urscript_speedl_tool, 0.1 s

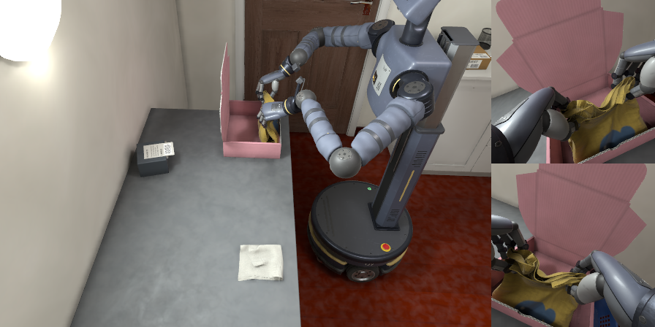R 92 940 1332, -15 93 -35, -99 -14 5, 4, tips 15 37 124, 21 55 125, 4 57 125, -12 50 122, -27 53 109. L 96 945 1211, -13 92 37, 99 15 -5, 3, tips 14 -37 123, 21 -55 125, 4 -57 125, -12 -50 122, -27 -53 110. Base. Camera 1879, 1 70 71, 100 -1 0

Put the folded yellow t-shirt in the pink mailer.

speedl(in_tool([-0.014, 0.042, 0.033, 0.11, 0.03, 0.05]), a=5) # right
rq_move(255) # right
set_thumb([0.000, 0.000, 0.000]) # right
set_index([0.000, 0.000, 0.000]) # right
set_middle([0.000, 0.000, 0.000]) # right
set_ring([0.000, 0.000, 0.000]) # right
set_little([0.000, 0.000, 0.000]) # right
speedl(in_tool([-0.018, -0.035, 0.035, -0.12, -0.03, -0.03]), a=5) # left
rq_move(255) # left
set_thumb([0.000, 0.000, 0.000]) # left
set_index([0.000, 0.000, 0.000]) # left
set_middle([0.000, 0.000, 0.000]) # left
set_ring([0.000, 0.000, 0.000]) # left
set_little([0.000, 0.000, 0.000]) # left
set_base([0.000, 0.000, 0.00])
